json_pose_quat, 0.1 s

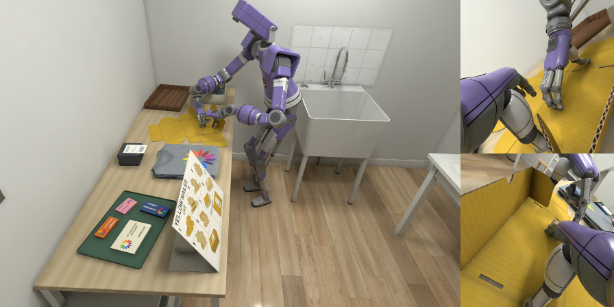R 467 -55 799, 2 0 -100, 0 100 0, 96, tips 15 -36 106, 21 130 107, 4 131 107, -13 131 104. L 455 71 853, 30 -22 -93, -75 55 -37, 58, tips 14 4 123, 15 -94 126, 6 -44 74, -10 -40 66. Base. Camera 807 1618 1796, -25 -76 -60, -95 30 3
{"right": {"position": [0.467, -0.055, 0.799], "rotation": [0.010, -0.002, 1.000, -0.002], "gripper": 0.096, "thumb": [0.015, -0.036, 0.106], "index": [0.021, 0.130, 0.107], "middle": [0.004, 0.131, 0.107], "ring": [-0.013, 0.131, 0.104]}, "left": {"position": [0.455, 0.071, 0.853], "rotation": [0.088, -0.444, 0.875, -0.169], "gripper": 0.058, "thumb": [0.014, 0.004, 0.123], "index": [0.015, -0.094, 0.126], "middle": [0.006, -0.044, 0.074], "ring": [-0.010, -0.040, 0.066]}, "base": [0.000, 0.000, 0.000]}

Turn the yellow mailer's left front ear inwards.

{"right": {"position": [0.465, -0.063, 0.783], "rotation": [0.000, 0.004, 0.999, -0.046], "middle": [0.001, 0.104, 0.118], "ring": [-0.012, 0.131, 0.105]}, "left": {"position": [0.454, 0.062, 0.852], "rotation": [0.087, -0.440, 0.877, -0.170], "gripper": 0.056, "thumb": [0.015, 0.001, 0.124], "index": [0.015, -0.094, 0.125], "ring": [-0.010, -0.041, 0.066]}}
